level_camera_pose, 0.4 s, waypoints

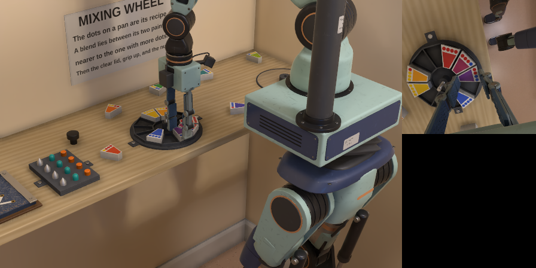R -51 819 1434, -1 100 0, 66 1 -76, 46. Base. Camera 861, 0 51 86, 100 -1 0
R487705609499600500566501424046 B500500500

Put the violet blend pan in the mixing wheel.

R487705609499600500566501425061
